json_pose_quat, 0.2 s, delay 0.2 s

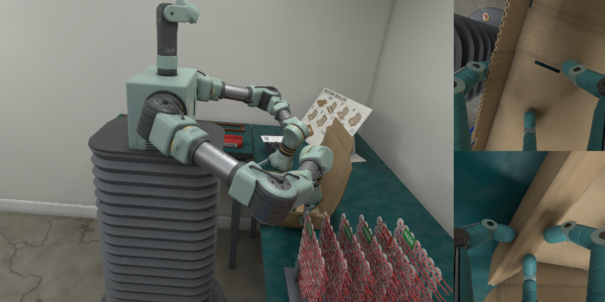R 485 -121 45, 1 26 -96, 3 96 26, 38, tips 0 -28 133, 23 14 132, -23 14 132. L 403 110 29, -27 15 -95, 67 74 -7, 91, tips 0 53 147, 45 -27 147, -48 -27 145. Base. Camera 229 -1048 661, 0 91 -41, 100 3 7
{"right": {"position": [0.485, -0.121, 0.045], "rotation": [0.005, 0.016, 0.991, 0.133], "gripper": 0.038, "thumb": [0.000, -0.028, 0.133], "index": [0.023, 0.014, 0.132], "middle": [-0.023, 0.014, 0.132]}, "left": {"position": [0.403, 0.110, 0.029], "rotation": [0.155, -0.358, -0.921, -0.020], "gripper": 0.091, "thumb": [0.000, 0.053, 0.147], "index": [0.045, -0.027, 0.147], "middle": [-0.048, -0.027, 0.145]}, "base": [0.000, 0.000, 0.000]}

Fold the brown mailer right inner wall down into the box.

{"right": {"position": [0.487, -0.122, 0.026], "rotation": [0.003, 0.016, 1.000, 0.016], "gripper": 0.042, "index": [0.025, 0.014, 0.133], "middle": [-0.025, 0.014, 0.133]}, "left": {"position": [0.404, 0.111, 0.020], "rotation": [0.167, -0.356, -0.919, -0.033], "gripper": 0.107, "index": [0.042, -0.020, 0.146], "middle": [-0.077, -0.034, 0.142]}}
